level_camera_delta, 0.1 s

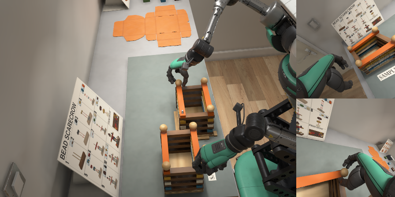R 47 875 1058, -1 100 -1, -82 0 58, 36, tips 15 21 124, 24 72 125, 7 73 125, -10 40 63, -22 40 56. L 117 837 585, 0 100 1, 100 0 2, 44, tips 15 -17 125, 24 -76 125, 6 -77 125, -10 -40 66, -22 -39 59. Base. Camera 1886, -6 67 74, 100 10 0

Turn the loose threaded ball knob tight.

R501500500500439500501t500499500i500500500m500500500r500500501l500500501 L500500500500500500500t500501500i500500500m500500500r500500500l500500500
